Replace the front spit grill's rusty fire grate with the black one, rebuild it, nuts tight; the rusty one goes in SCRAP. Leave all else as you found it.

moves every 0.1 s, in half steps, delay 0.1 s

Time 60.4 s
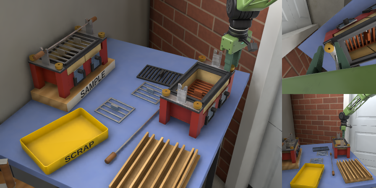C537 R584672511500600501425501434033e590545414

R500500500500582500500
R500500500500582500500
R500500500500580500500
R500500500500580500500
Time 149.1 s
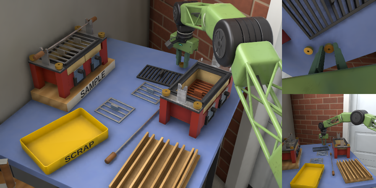C537 R546699557501600500424501565026e567608447

hold
R499506499
R499512499501500501500
R499516499
R500514500
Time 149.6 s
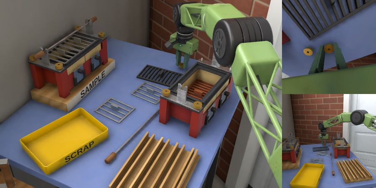C537 R546701557500600500424500565026e567608447

hold
hold
hold
hold
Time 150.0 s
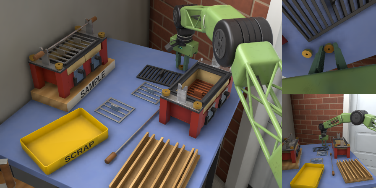C537 R546703557500600500424500565026e567608447

R500500500499500501510
R500500500499500501508
hold
hold
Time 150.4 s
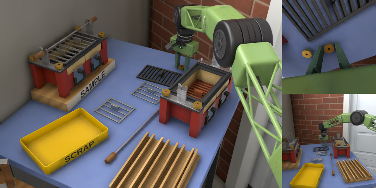C537 R546703557499600500424500565035e568609447

R500500500
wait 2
R500486500
R498470496501504499500
R492452473501518499500
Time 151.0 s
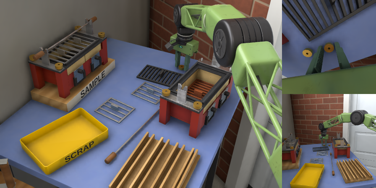C537 R546701557500600500425500566034e568608447

R484442447500536500500
R480434426499550501500
R476436414500556500503
R476436412499558499500
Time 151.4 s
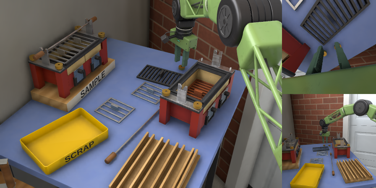C537 R543688544500600500447499585034e566589439

R476436412497560500500
R476438414499560501500
R475438410500560500500
R475446407499562499500
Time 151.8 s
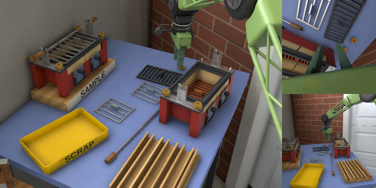C537 R538676527500600500485499599037e564564425

R473458403497562500500
R472470399497560500500
R472478396500560500500
R470484395500560500500
